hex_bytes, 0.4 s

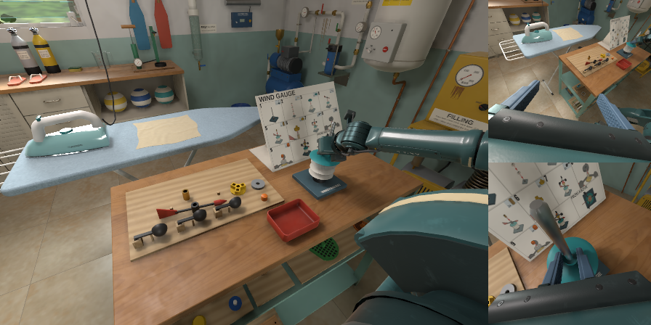R 280 393 610, 3 68 74, 100 0 -5, 26. L -514 143 -31, 18 53 83, 96 9 -27, 110. Base. Head -35 36. Camera 534, 0 58 81, 100 0 0

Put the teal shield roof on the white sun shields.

80080480A7FC7F87FC92C800800800800800800000800800800800800
